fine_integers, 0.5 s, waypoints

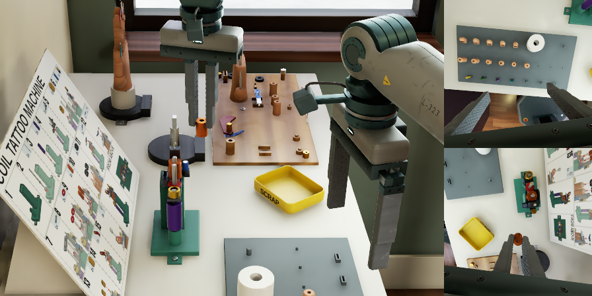R 652 -174 168, 0 0 -100, 87 -48 0, 19. L 528 195 178, 0 0 -100, 0 -100 0, 128. Base. Camera 914 925 767, -23 -83 -50, -97 25 1
65221,-17364,16801,27065,15948,-64,1851,52765,19543,17764,-31395,-19,35,12800,0,0,0

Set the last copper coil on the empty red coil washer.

70429,-8208,18761,24658,19370,57,0,52770,19589,17754,-31413,-20,35,12800,1,-1,1
